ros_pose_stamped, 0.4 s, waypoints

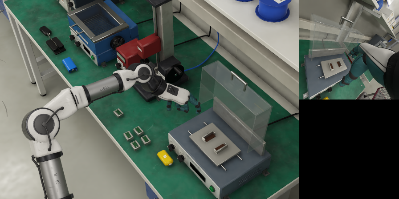R 508 -680 323, -6 -16 -99, -74 -66 15, 94, tips 15 -8 124, 24 101 125, 6 101 125, -10 40 66. Camera -471 16 1701, 59 -33 -74, -56 -83 -7
pose: {position: {x: 0.5082, y: -0.6801, z: 0.3226}, orientation: {x: 0.911, y: -0.404, z: 0.004, w: 0.086}}
gripper: {position: 0.0940}
thumb: {thumb_x: 0.0152, thumb_y: -0.0080, thumb_z: 0.1241}
index: {index_x: 0.0237, index_y: 0.1009, index_z: 0.1252}
middle: {middle_x: 0.0060, middle_y: 0.1011, middle_z: 0.1253}
ring: {ring_x: -0.0101, ring_y: 0.0402, ring_z: 0.0656}

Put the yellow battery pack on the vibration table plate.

pose: {position: {x: 0.5371, y: -0.6419, z: 0.2026}, orientation: {x: 0.802, y: -0.597, z: 0.003, w: 0.037}}
thumb: {thumb_x: 0.0152, thumb_y: -0.0079, thumb_z: 0.1241}
middle: {middle_x: 0.0060, middle_y: 0.1013, middle_z: 0.1253}
ring: {ring_x: -0.0101, ring_y: 0.0399, ring_z: 0.0658}
